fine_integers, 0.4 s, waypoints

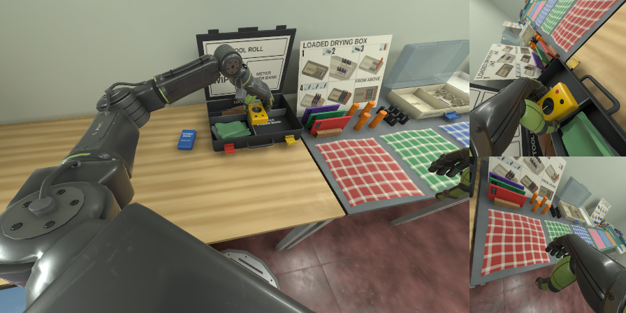R 484 -302 161, 3 0 -100, 100 -1 3, 60, tips 15 9 124, 21 85 125, 4 84 125, -13 85 122, -28 86 109. L 587 207 117, 16 11 -98, -61 79 -1, 56, tips 15 -11 124, 21 -82 126, 4 -82 125, -12 -82 122, -27 -78 109. Base. Head 28 52. Camera 89 35 505, 54 29 -79, 47 -88 0
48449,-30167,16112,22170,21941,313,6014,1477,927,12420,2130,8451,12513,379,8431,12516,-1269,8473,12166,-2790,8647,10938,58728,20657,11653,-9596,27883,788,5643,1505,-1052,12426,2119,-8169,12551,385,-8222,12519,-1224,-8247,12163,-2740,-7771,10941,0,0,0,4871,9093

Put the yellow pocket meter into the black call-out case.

48448,-30213,16103,22172,21943,324,6051,1483,904,12418,2126,8471,12514,382,8450,12519,-1266,8493,12167,-2770,8573,10940,61516,15738,9627,-9579,27841,756,4151,1481,-3758,11936,2022,-6611,12351,449,-7384,12428,-1268,-7857,12094,-2734,-7756,10941,11,9,-2,4864,9093
